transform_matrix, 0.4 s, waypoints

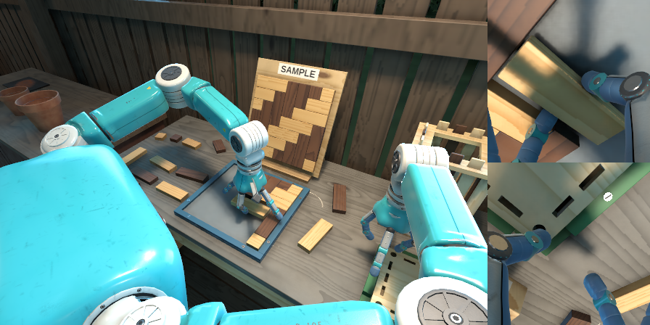R 543 -314 71, 1 0 -100, -33 94 0, 42, tips 0 -28 124, 96 0 108, 0 28 123, -94 0 111. L 402 -15 34, 0 0 -100, -95 -32 0, 32, tips 0 23 123, 91 0 113, 0 -22 123, -88 0 115. Base. Camera 84 -448 588, 45 65 -60, 81 -59 -4
right matrix: -0.945 -0.327 0.005 0.543 -0.327 0.945 0.004 -0.314 -0.006 0.002 -1.000 0.071; gripper: 0.042; thumb: 0.000 -0.028 0.124; index: 0.096 0.000 0.108; middle: 0.000 0.028 0.123; ring: -0.094 0.000 0.111
left matrix: 0.317 -0.948 0.000 0.402 -0.948 -0.317 0.000 -0.015 0.000 0.000 -1.000 0.034; gripper: 0.032; thumb: 0.000 0.023 0.123; index: 0.091 0.000 0.113; middle: 0.000 -0.022 0.123; ring: -0.088 0.000 0.115
base: 0.000 0.000 0.000

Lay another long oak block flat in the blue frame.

right matrix: -0.945 -0.327 0.006 0.543 -0.327 0.945 0.004 -0.314 -0.007 0.002 -1.000 0.071; index: 0.095 0.000 0.109; middle: 0.000 0.027 0.123; ring: -0.097 0.000 0.108
left matrix: 0.313 -0.949 0.029 0.403 -0.948 -0.314 -0.056 -0.017 0.062 -0.010 -0.998 0.024; gripper: 0.017; thumb: 0.000 0.021 0.123; middle: 0.000 -0.020 0.123; ring: -0.089 0.000 0.115
